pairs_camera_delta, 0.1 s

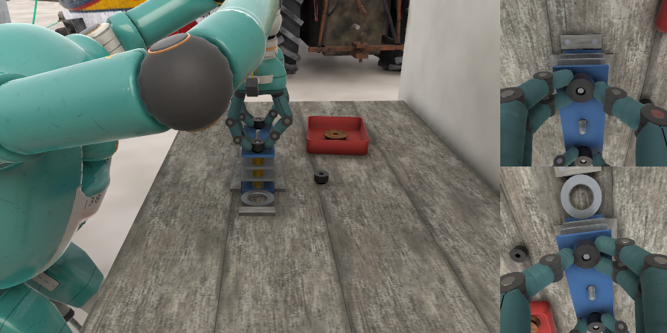R 16 -45 789, 2 89 45, -99 -3 10, 19, tips 0 -17 144, 12 19 146, -12 18 146. L 19 -95 899, 1 92 38, 99 3 -10, 17, tips 0 17 145, 12 -18 146, -12 -18 146. Base. Camera 385, -2 -91 -42

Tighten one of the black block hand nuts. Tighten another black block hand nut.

R: position x=+0 y=-1 z=+0 rotation rx=+0.7 ry=+25.4 rz=+13.0 grip=-15 thumb thumb_x=+0 thumb_y=+9 thumb_z=-3 index index_x=+0 index_y=-9 index_z=-3 middle middle_x=+0 middle_y=-9 middle_z=-3 | L: position x=+0 y=+0 z=+0 rotation rx=+0.0 ry=+26.3 rz=+11.0 grip=-15 thumb thumb_x=+0 thumb_y=-10 thumb_z=-4 index index_x=+0 index_y=+9 index_z=-3 middle middle_x=+0 middle_y=+9 middle_z=-3 | base forward=+0 left=+0 turn_left=+0.0
